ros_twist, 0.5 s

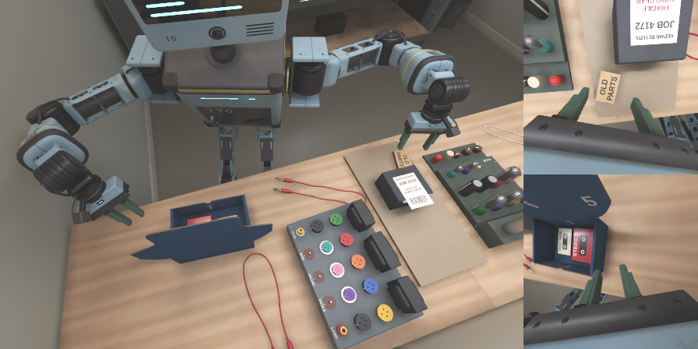R 523 -236 159, 15 38 -91, 56 -79 -24, 32. L 213 621 111, 15 0 -99, 2 -100 0, 74. Base. Camera 744 155 795, -50 -6 -86, -6 100 -3

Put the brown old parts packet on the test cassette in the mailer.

right_twist: {linear: {x: 0.000, y: 0.000, z: 0.000}, angular: {x: 0.00, y: 0.00, z: 0.00}}
right_gripper: {position: 0.032}
left_twist: {linear: {x: -0.003, y: 0.004, z: -0.007}, angular: {x: 0.00, y: 0.00, z: -0.02}}
left_gripper: {position: 0.074}
cmd_vel: {linear: {x: 0.000, y: 0.000}, angular: {z: 0.000}}
